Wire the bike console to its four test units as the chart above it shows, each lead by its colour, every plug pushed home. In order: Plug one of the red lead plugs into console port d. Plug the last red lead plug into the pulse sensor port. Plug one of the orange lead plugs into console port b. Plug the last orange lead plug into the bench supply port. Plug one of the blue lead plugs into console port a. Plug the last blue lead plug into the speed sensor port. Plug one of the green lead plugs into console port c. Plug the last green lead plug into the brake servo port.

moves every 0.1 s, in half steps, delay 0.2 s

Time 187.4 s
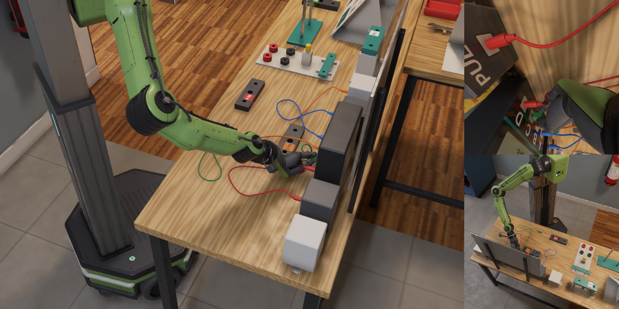C546 R555750489594500534496599511000t512537624i516558625m506545563r490543556e457679456

R518494499498502496500
hold
R514492499500502498500
hold
hold
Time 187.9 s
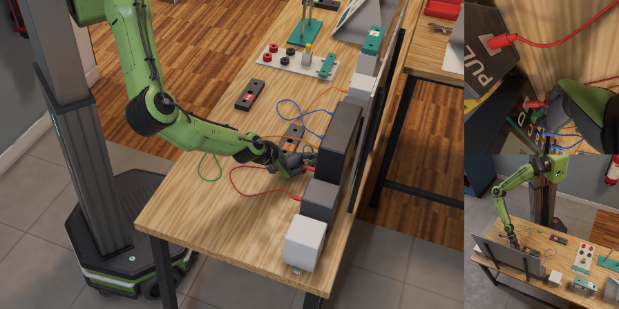C546 R556750489595499533497599511000t512537623i516559626m506545563r490543556e457680456

R508496500
R504500502500500500500t506524490i505472488
R504500502t505517494i504480492m500500502r500499502
Rt503504498i501494497m500499507r500498506
Rt502495500i499505499m500500507r500498508
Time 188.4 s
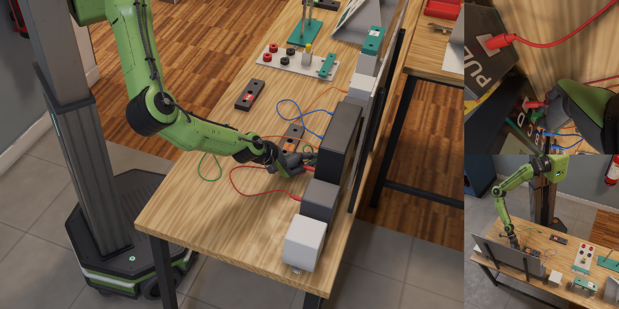C546 R556750489595499532497599512000t513536624i517558626m506545563r490543556e457680456

R506498498t501493501i497506500m500499508r500500507
Rt502493501i498506500m500498504r500499505
Rt500496501m500499504
R494498500498500502500t500499500r500499501
R488498500498498504500t500501500
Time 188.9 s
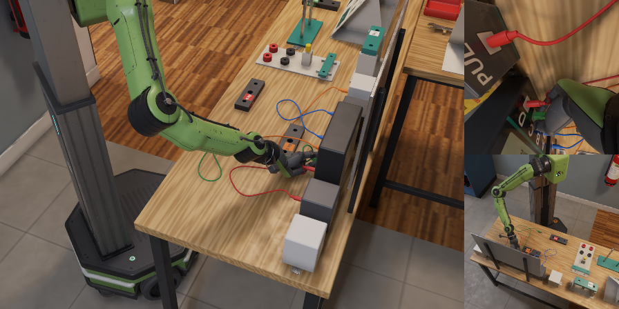C546 R557750489595499532497599511010t515529625i515564625m506543573r490540566e457680456

R482500499498498508500i499500501
R478500501498498510500i500499501
R472498501493502514500i500498500
R470496503491504516500t500498500i500500499
R470492505489506516500
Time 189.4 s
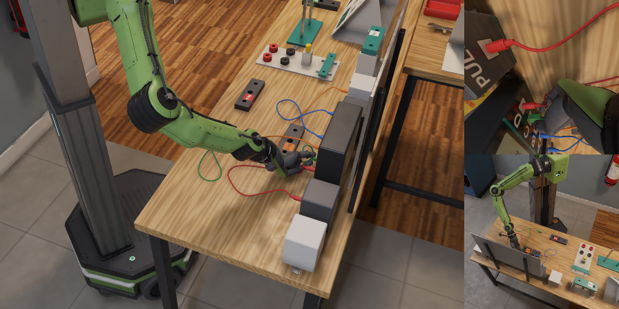C546 R552750489594508533489599508009t515530625i515565626m506543574r490540566e459673453

R472490505487510516500
R472484509483514513500
R474480509484516511500
R480482507488514508500
R488486504490512504500
